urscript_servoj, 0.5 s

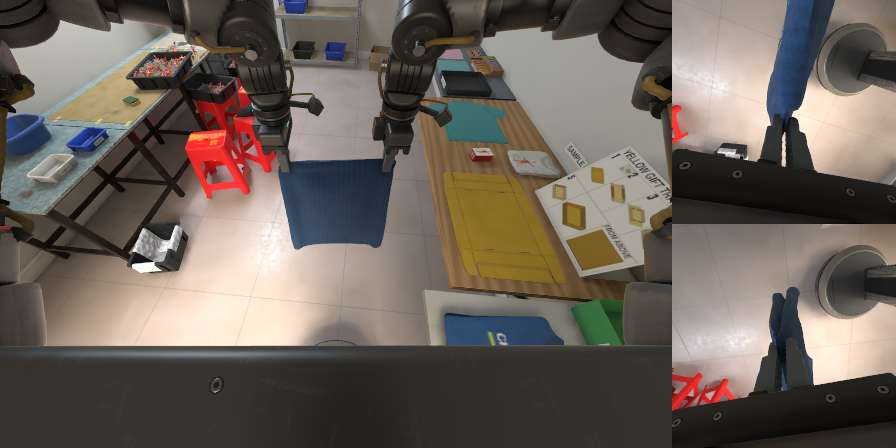R joints 117 13 -114 93 -71 26 78, 545 -123 416, 0 0 -100, -100 0 0, 7. L joints 120 12 -119 94 -66 28 -99, 544 121 416, 0 0 -100, -100 0 0, 6. Torso joints 882. Base. Head 0 56. Camera 122 0 786, 56 0 -83, 0 -100 0
servoj([2.0493, 0.2321, -1.9906, 1.6270, -1.2441, 0.4476, 1.3685]) # right
rq_move(238) # right
servoj([2.0986, 0.2109, -2.0790, 1.6447, -1.1435, 0.4903, -1.7356]) # left
rq_move(241) # left
set_torso([0.882])
set_base([0.000, 0.000, 0.0000])
set_head([-0.0012, 0.9766])

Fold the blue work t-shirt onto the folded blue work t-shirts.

servoj([2.0539, 0.2373, -1.9851, 1.6438, -1.2448, 0.4433, 1.3781]) # right
rq_move(242) # right
servoj([2.1035, 0.2166, -2.0726, 1.6622, -1.1449, 0.4848, -1.7205]) # left
rq_move(255) # left
set_base([0.112, 0.000, -0.0001])
